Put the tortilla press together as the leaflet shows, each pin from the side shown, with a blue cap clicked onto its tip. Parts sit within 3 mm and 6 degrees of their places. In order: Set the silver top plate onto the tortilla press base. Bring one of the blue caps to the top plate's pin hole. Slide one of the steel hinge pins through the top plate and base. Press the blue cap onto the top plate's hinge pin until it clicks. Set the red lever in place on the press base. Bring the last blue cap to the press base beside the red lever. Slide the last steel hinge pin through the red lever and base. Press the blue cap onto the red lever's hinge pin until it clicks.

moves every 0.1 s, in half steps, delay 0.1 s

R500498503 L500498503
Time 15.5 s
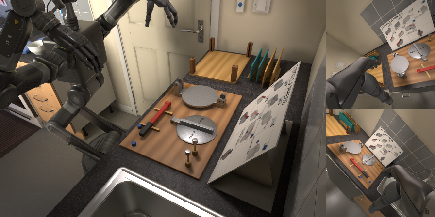C539 R427582414500600500596500473096t515488623i521606624m504606625r487607622l472604602e356590397 L490578484500600500404500527096t515512623i521394624m504394625r487393622l472396602e458560564

B502497499
B508488495
B515475490
B522464486
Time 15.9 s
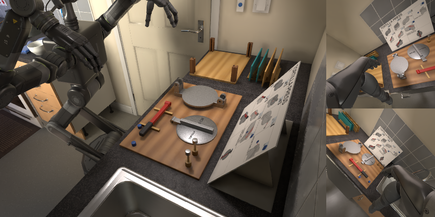C539 R427582413500600500596500473096t515488623i521606624m504606625r487607622l472604602e356590395 L490578483500600500404500527096t515512623i521394624m504394625r487393622l472396602e459560562

B528455483
L501502488 B531450480
B532448479
R498496506 B531450480
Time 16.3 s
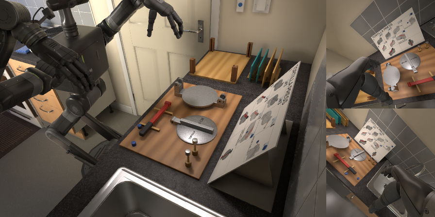C539 R427583385500600500594500467096t515488623i521606624m504606625r487607622l472604602e354590375 L494579451500600500405500533096t515512623i521394624m504394625r487393622l472396602e466560537

B528454482
B523462485
B517472489
B509485494
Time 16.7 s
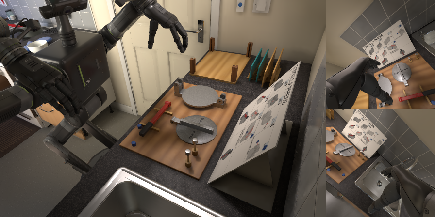C539 R426583364500600500593500463096t515488623i521606624m504606625r487607622l472604602e352590354 L496578426500600500407500537096t515512623i521394624m504394625r487393622l472396602e473560510

hold
hold
hold
hold
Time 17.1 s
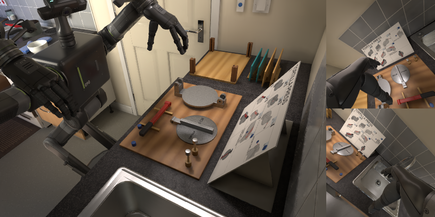C539 R425582360500600500593500462096t515488623i521606624m504606625r487607622l472604602e352589350 L495578422500600500407500538096t515512623i521394624m504394625r487393622l472396602e474559506

hold
hold
hold
hold
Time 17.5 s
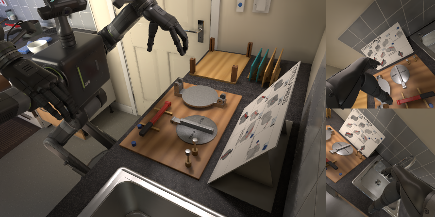C539 R425583359500600501592500462096t515488623i521606624m504606625r487607622l472604602e351590351 L495578421500600500407500538096t515512623i521394624m504394625r487393622l472396602e473560505

hold
hold
L504516498500504500500t500498501i500502501m500502500r500502500l500501501
L512536494500512500500t500493501i500507501m500508500r500508500l500505503
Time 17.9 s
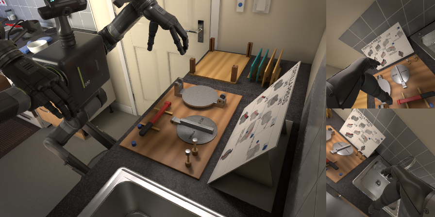C539 R425582360500600500593500462096t515488623i521606624m504606625r487607622l472604602e352590350 L495578421500600500408500538096t515512623i521394624m504394625r487393622l472396602e474560505

L522564492500526500500t500489501i500511501m500512500r500512500l500508504
L531584489500542500500t500488500i500513500m500512500r500512500l500508504
L533598488500556500500t500488500i500511500m500512500r500512500l501508504
L533594488499562502500t500488500i500512500m500512500r500512500l501507503e547574527
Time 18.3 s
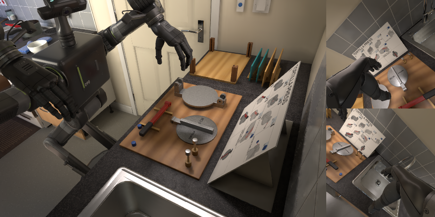C539 R425583360500600500592500462096t515488623i521606624m504606625r487607622l472604602e351590350 L500593419500600501418500558077t515500624i521408625m504406625r488406622l472404606e481568508

L531590486499564502500t500486500i500512500m500512500r500512500l501509502e539574521
L528586487498566499500t500487500i500512500m500512500r500512500l500512501e534578512
L526578487498566499500t500489500i500512500m500512500r500512500l500512500e525574507
L526576490498566499500t500491500i500510500m500511500r500511500l499511500
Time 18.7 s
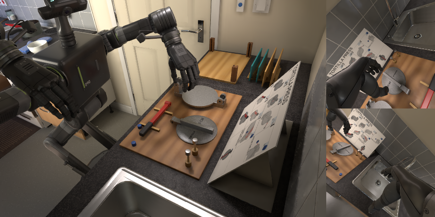C539 R425583360500600500593500462096t515488623i521606624m504606625r487607622l472604602e351590350 L506610416500600500448500586051t515486624i521420625m504419625r488419622l473415609e489583512

L526574490500568500500t500493500i500505500m500505500r500505500l500505500
L523576490500568500500t500498500i500503500m500504500r500504500l500505500
L523574490498568499500t500498500l500504500
L523572490498566499500t500498500i500503500
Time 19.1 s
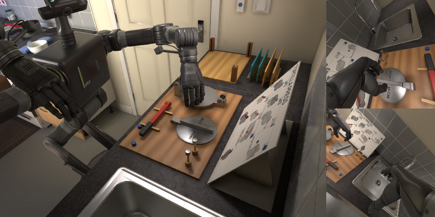C539 R425583360500600500592500462096t515488623i521606624m504606625r487607622l472604602e351590350 L512628413500600500499500600033t515478624i521430625m504429625r488429622l473426609e492598509

L520572491500564500500t501488497i500508498m500504499
L517570491500560500500t500498500i500502500m500501500e462516416
L512558494498546499500t500501500i500498500e464500423
L511536499500530497500m500498500
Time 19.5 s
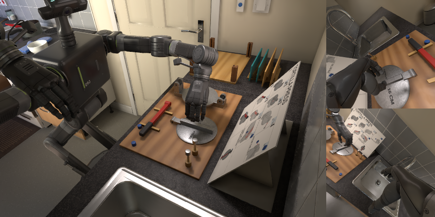C539 R425583359500600500593500462096t515488623i521606624m504606625r487607622l472604602e351590350 L516643410499600500542500591023t516471623i521435625m504432625r488430622l472428609e488607495

L506516502500514497500
Lm500499500
hold
hold
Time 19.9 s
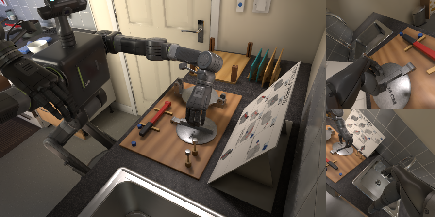C539 R425583359500600500593500462096t515488623i521606624m504606625r487607622l472604602e351590350 L517647410500600500550500586029t515475624i521431625m504431625r488430622l472428609e483606487

L499498504
hold
hold
L499506504
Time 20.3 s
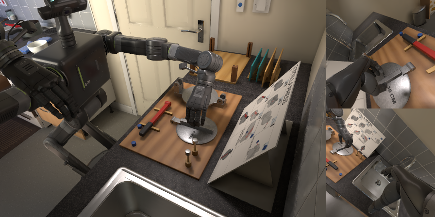C539 R425583359500600500593500462096t515488623i521606624m504606625r487607622l472604602e351590350 L517647410500600500550500587030t515475624i521431625m504430625r488430622l472428609e483606487

L499518504
L499528504
L498532503
L498530503
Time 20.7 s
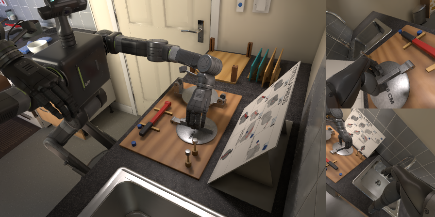C539 R425583359500600500592500462096t515488623i521606624m504606625r487607622l472604602e351590350 L517651410500600500550500587030t515475624i521431625m504430625r488430622l472428609e484608488

L498520503
L499508502
hold
L498498503
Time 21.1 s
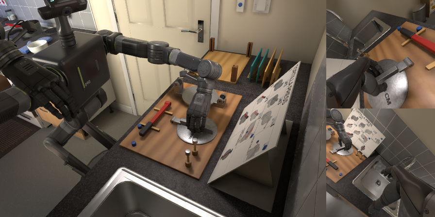C539 R425583360500600500593500462096t515488623i521606624m504606625r487607622l472604602e351590350 L517655410500600500550500587029t515475624i521431625m504430625r488430622l472428609e484611489

hold
hold
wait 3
L498496506
hold
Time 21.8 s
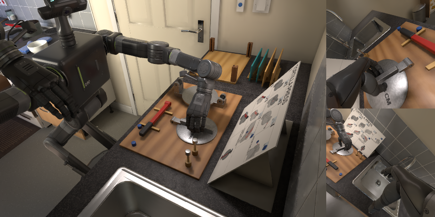C539 R425583359500600500592500462096t515488623i521606624m504606625r487607622l472604602e351590350 L517655410500600500550500587030t515475624i521431625m504430625r488430622l472428609e484611489

hold
hold
hold
Lt500496500i500504500m500505500r500505500l500505500
hold
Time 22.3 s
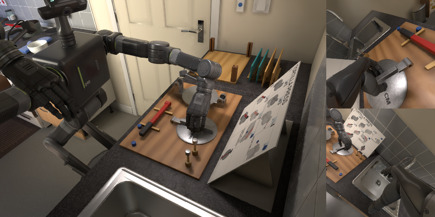C539 R425583359500600500593500462096t515488623i521606624m504606625r487607622l472604602e351590350 L517655410500600500550500587030t515475624i521431625m504430625r488430622l472428609e484611490

Li500504500m500505500r500505500l500505500
Lt500497500i500504500m500505500r500505500l500506500
Lt500497500i500504500m500505500r500505500l500506500
Li500504500m500505500r500505500l500506500
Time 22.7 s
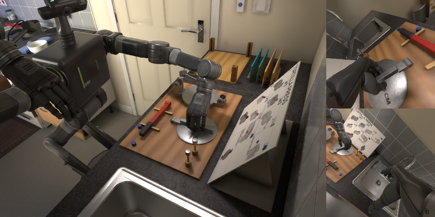C539 R425583359500600500593500462096t515488623i521606624m504606625r487607622l472604602e351590350 L517655410500600500550500587019t515471624i521436625m504437625r488437622l472435609e484611490

Lt500497500i500505500m500500499r500501500l501506500
Lt500497500i500505500m500499499r500499500l501506500
Lt499497500i500501500l500503500
Lt499500500i500501499r500501500
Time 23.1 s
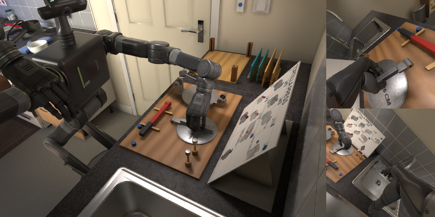C539 R425583359500600500592500462096t515488623i521606624m504606625r487607622l472604602e351590350 L517655410500600500550500586014t515468624i521440626m504438625r487438622l472441610e484611489

L501500506500500500500t501484495i499510497m500504499r500503499l501502499
Lt504469486i499519493m500509497r500505498
Lt506459477i499525489m500512495r501507497l501503499
Lt506461478l501504499
L499494504t506461478i499525488m501511495
L499486504i500526488r500505498l501505499
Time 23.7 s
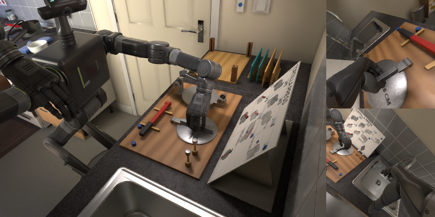C539 R425583359500600500593500462096t515488623i521606624m504606625r487607622l472604602e351590350 L517655410500600500551500586010t515465623i520440625m503440624r488440621l472441610e484611489

L501468508500496500500
L503442515500490500500e513470528
L505420527500476497500
L506406541502460497500
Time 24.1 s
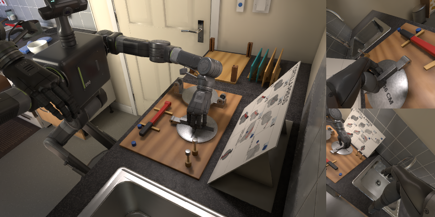C539 R426583359500600500593500462096t515488623i521606624m504606625r487607622l472604602e352590350 L518652412500600501548499588009t517464623i521440626m504440624r487442621l473445609e486609492

L507420546504448495500
L508440545505438497500
L508462542507434498500e514466570
L509468540507432498500t502462478i498528486r501502500l500499500e507456559
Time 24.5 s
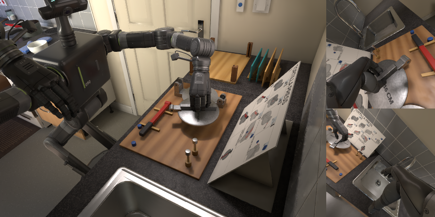C539 R425582360500600500593500462096t515488623i521606624m504606625r487607622l472604602e351590351 L520638420502600504516495599009t518464623i521439626m504440624r487442620l473446609e493602510

L509468537506432499500e501456547
L509472537506432499500e497452533
L510474539507432501500m500511495r500504499l500501500e493450522
L510476539507432501500
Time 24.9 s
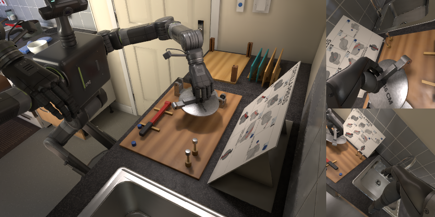C539 R425583359500600500592500462096t515488623i521606624m504606625r487607622l472604602e351590350 L522635427500600509474491596009t517464623i522440626m504440625r488441621l473445609e494594521

L511478537506432502500
L510478536508432503500
L510478536508432503500
L510480536506432505500
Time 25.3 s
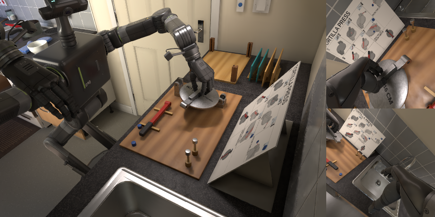C539 R425583359500600500593500462096t515488623i521606624m504606625r487607622l472604602e351590350 L524632436492599513428485568009t517464623i522440626m503440625r487441621l473446609e492586523

L511482537506432505500e490476484
L512484540505432507500e491478483
L510486539505432507500e491482483
L510486539504432508500e492486481
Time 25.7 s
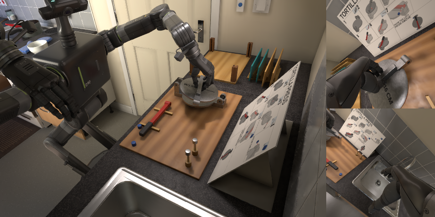C539 R425583359500600500593500462096t515488623i521606624m504606625r487607622l472604602e351590350 L526631442484598512407481532009t517464623i522440626m503440625r487441621l473446609e490582521

L509486537502434507500t501462479r501505498l500499500e494490482
L510488539502432507500e491488485
L510490539501434508500e493490487
L510490539501432508500e494496488
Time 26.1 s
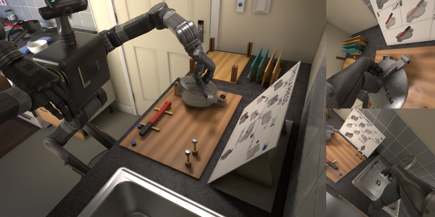C539 R425583359500600500592500462096t515488623i521606624m504606625r487607622l472604602e351590350 L528630449475597503404475485009t517464623i522440626m503440625r488441621l473445609e489580519

L509496540499434507500e502506491
L507502539499438507500e504510495
L507504533498448506500e503508500
L504504524499462504500e500506500
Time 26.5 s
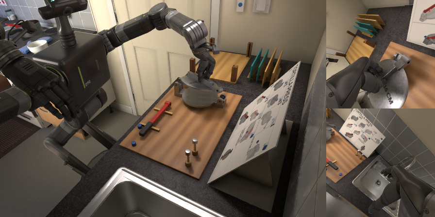C539 R425582359500600500593500462096t515488623i521606624m504606625r487607622l472604602e351590350 L530631457471595488427470439009t517464623i522440626m503440625r488441621l473445609e490581518

L502498514498476503500e501504498
L499492507e501500496
Le501500496
hold
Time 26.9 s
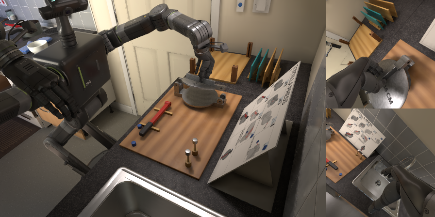C539 R425583359500600500593500462096t515488623i521606624m504606625r487607622l472604602e351590350 L531633459472594481441467426009t517464623i522440626m503440625r488441621l473445609e490582519

hold
L502500504507500508500
L503510502513498516500
L500514500510498513500t500462479i497529486m501512494r500504499l500501500
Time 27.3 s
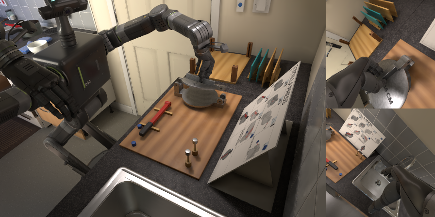C539 R425583360500600500593500462096t515488623i521606624m504606625r487607622l472604602e351590350 L531634460470594483442468426009t517464623i522440626m503440625r488441621l473445609e490583517

L499510502
L499506504
L499504507
L501500508
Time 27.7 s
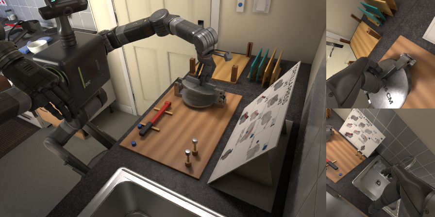C539 R425583359500600500592500462096t515488623i521606624m504606625r487607622l472604602e351590350 L532638459465593487444468424009t517464623i521440626m504440625r488441622l473446609e490586513

L504496511
L504492511
L503492512
L503490510t500463479r501506498l500499500
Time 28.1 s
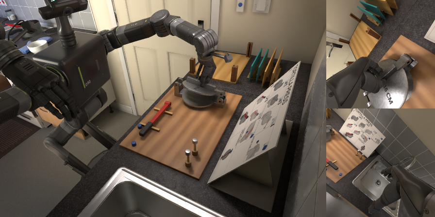C539 R425583360500600500593500462096t515488623i521606624m504606625r487607622l472604602e351590350 L532640460465593487444468424009t516464623i521440626m504440625r487441622l473446609e491587514

hold
hold
hold
hold
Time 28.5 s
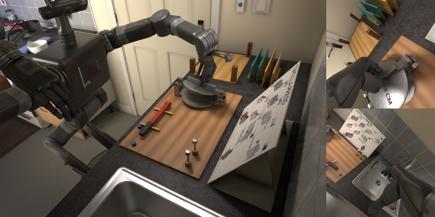C539 R425583359500600500592500462096t515488623i521606624m504606625r487607622l472604602e351590350 L533640461465593487444468424009t516465623i521440626m504440625r488440622l473445609e491587514

hold
L496488505
hold
hold
hold
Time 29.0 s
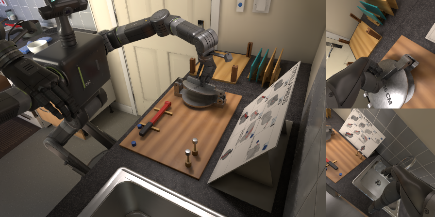C539 R425583359500600500592500462096t515488623i521606624m504606625r487607622l472604602e351590350 L533640461465593487444468424009t516465623i521440626m504440625r488441622l473445609e491587515

L497494495511496499500
L494498488522494495500e482502442
L488506483525494484500e485502445
L487512487525496474500e487500462
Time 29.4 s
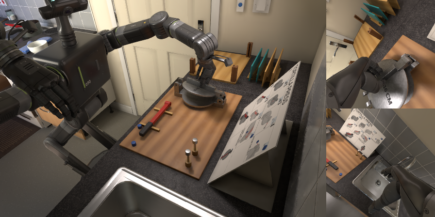C539 R425583360500600500593500462096t515488623i521606624m504606625r487607622l472604602e351590350 L532642459468594495445477420009t515465623i521440626m504440625r488440622l473445609e490587509

L486516492521498471500e490498474
L488516496515498471500e492498481
L493512499507498478500e496498489
L494510501502500484500e500500497
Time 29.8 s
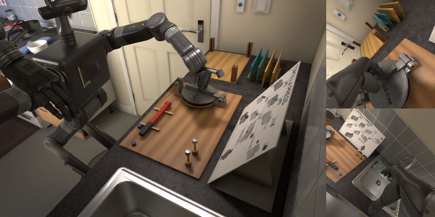C539 R425583360500600500593500462096t515488623i521606624m504606625r487607622l472604602e351590350 L530647458487599508444499417009t515465623i521440626m504440625r488441622l473445609e488587504

Le500498497
L498494503500500497500
hold
hold
L498502503t500470487i499522490m501509496r500504499
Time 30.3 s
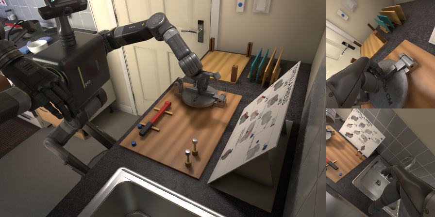C539 R425583359500600500593500462096t515488623i521606624m504606625r487607622l472604602e351590350 L530649458493599508445503417009t515465623i521441626m504441624r488441622l473445609e488587504

L499502502500500500500t500489497i499508498m500503499r500501500
Lt500501500i500499500m500499500r500499500
Li500498500m500498500r500498500l500498500
Lt500501500i500498500m500498500r500498500l500497500
Lt500501500i500498500m500498500r500497500l500496500
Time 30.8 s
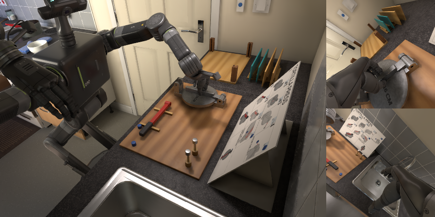C539 R425583360500600500593500462096t515488623i521606624m504606625r487607622l472604602e351590350 L530649458493599508445503417013t515467624i521439626m503440625r488440622l473445609e488588503

Lt500506500i500494500m500495500r500494500l500492500
Lt500510500i500490499m500491500r500491500l500491501
L499500504t500507500i500490499m500494500l500490501
L499498504t500505500i500492499l499492500
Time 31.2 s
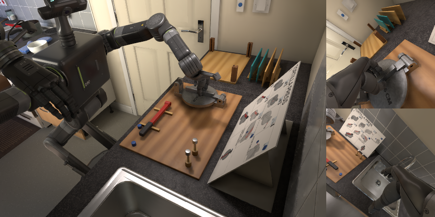C539 R425583359500600500592500462096t515488623i521606624m504606625r487607622l472604602e351590350 L530649457493599508444503417019t515470624i521436626m504436625r488435622l473438609e488588503

L498488503t500503501i500499500r500499499
L499476502t500503501i500502501
L499452502t500501501i500504501
L498434503t500499500e487464497
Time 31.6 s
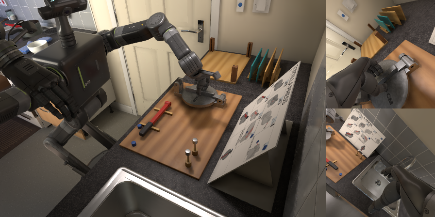C539 R425583359500600500593500462096t515488623i521606624m504606625r487607622l472604602e351590350 L530647457493599508444503417032t515477624i521428625m503431625r488430621l473429609e488587504

L498434503
L499446504
L500470503
L500488503
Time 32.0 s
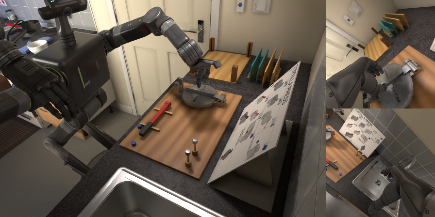C539 R425583359500600500592500462096t515488623i521606624m504606625r487607622l472604602e352590350 L530635458493599508444503417030t515476625i521431626m503431625r488430621l473429609e486581503

hold
hold
hold
Rm500499500
Ri498500500m500485500r500492501l500499501
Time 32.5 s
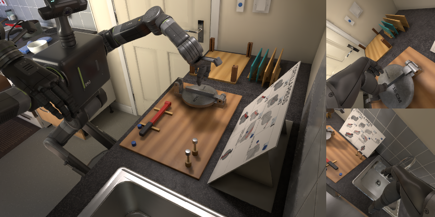C539 R425583359500600500593500462096t515488623i521606624m504606625r487607622l472604602e352590350 L530634458493599508444503417030t515476625i521431626m503431625r488430621l473429609e485580503

Ri496500500m500453485r500462496l502480507
Ri495500500m501444465r502437471l505448499
Ri496500500m502456453r502445450l507437472
Rm502481463r502471450l505456452
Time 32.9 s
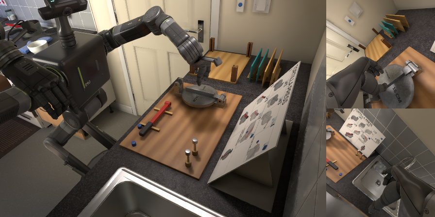C539 R425583359500600500593500462081t515488623i518606624m504563612r487569617l473583609e352590350 L530634458493599508444503417030t515476625i521431626m503431625r488430621l473429609e485580503

Rr501494474l502485459
Rm501499493l500500480
Rr501500498
Rl501500498 Lt500501500i500498500
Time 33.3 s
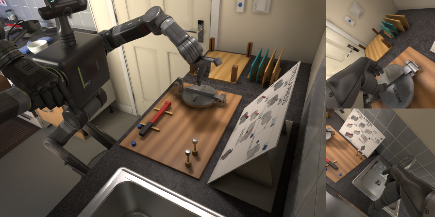C539 R425583359500600500592500462072t515488623i515605624m506544574r490540570l478539561e352590350 L530634458493599508445503417030t515476625i521431626m503431625r488430621l473429609e485580503

Rr500500498 Lt500508502i499489502m501508496r500505498l500501500
Rr500500498 Lt500521501i497476501m501519479r501518486l503514496
Lt500530499i495470498m502525460r502529466l506530480
Lt500528497i495474496m502517458r502524456l506531462
Lm501505474r501512463l502518460
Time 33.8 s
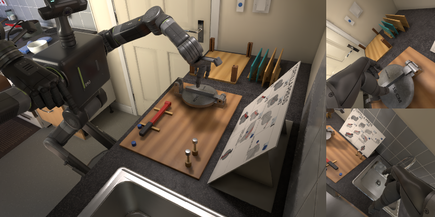C539 R425583359500600500593500462072t515488623i515605624m506544574r490540567l479539560e352590350 L530634458493599508445503417049t515494626i518409627m505450604r488449607l477443604e485580503

Lm500501490
Lm500500495r501500493
Lr501500498l500500494
Rt500505501i500490501 L492500497500504500500t500491501i500505502r500499496l501500495
